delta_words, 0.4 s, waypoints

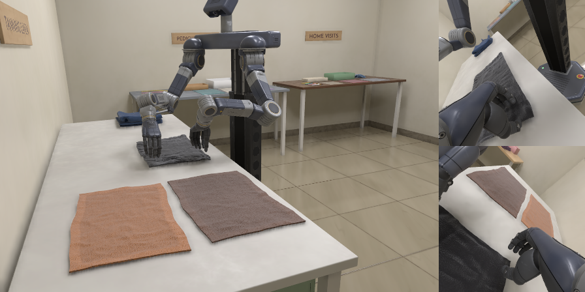R -285 438 1399, -5 100 -2, 35 0 -94, 36, tips 15 21 124, 21 73 125, 4 72 125, -13 73 122, -28 75 109. L -79 438 1463, 0 100 0, 35 0 -94, 36, tips 15 -21 124, 21 -72 125, 4 -72 125, -12 -73 121, -27 -74 109. Base. Camera 1301, -1 28 96, 100 3 0

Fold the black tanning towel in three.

R left 2 down 45 open 1t500500500i500499500m500500500r500499500l500500500 L left 1 down 45 away 3 tipnear 1 open 1t500500500i500500500m500501500r500500500l500500500 B500500500
